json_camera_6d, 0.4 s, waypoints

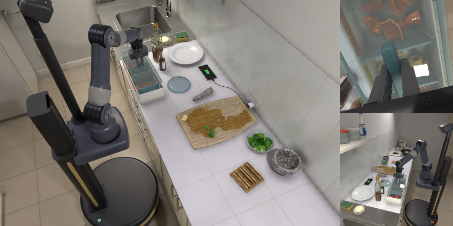R -184 -300 1653, 5 64 77, -93 32 -21, 16. Base. Camera 1226, -4 -64 -77
{"arm": {"position": [-0.184, -0.300, 1.653], "rotation": [0.376, 0.698, -0.609, -0.925, 0.319, -0.205], "gripper": 0.016}, "base": [0.000, 0.000, 0.000]}

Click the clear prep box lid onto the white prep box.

{"arm": {"position": [-0.187, -0.306, 1.659], "rotation": [0.376, 0.704, -0.603, -0.925, 0.318, -0.206], "gripper": 0.000}, "base": [0.000, 0.000, 0.000]}
